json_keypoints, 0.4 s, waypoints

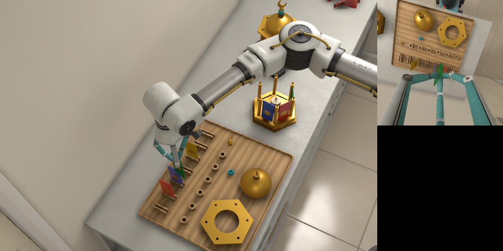R 657 -16 1102, 0 -1 -100, 37 93 -1, 0, tips 0 -10 199, 4 3 199, -5 3 199. Base. Camera 268 535 2274, 28 -48 -83, -91 -40 -8
{"arm": {"points": [657.4, -14.6, 1221.7, 653.2, -25.1, 1101.8, 660.8, -6.1, 1101.6], "thumb": [0.0, -9.5, 199.0], "index": [3.9, 2.9, 199.3], "middle": [-4.7, 2.7, 199.0]}, "base": [0.0, 0.0, 0.000]}

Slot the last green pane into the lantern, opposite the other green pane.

{"arm": {"points": [603.0, -169.2, 1198.8, 593.1, -178.3, 1079.0, 608.2, -161.9, 1078.6], "thumb": [0.0, 0.3, 195.6], "index": [-9.9, -5.1, 192.7], "middle": [8.3, -5.3, 193.1]}, "base": [0.0, 0.2, 0.000]}
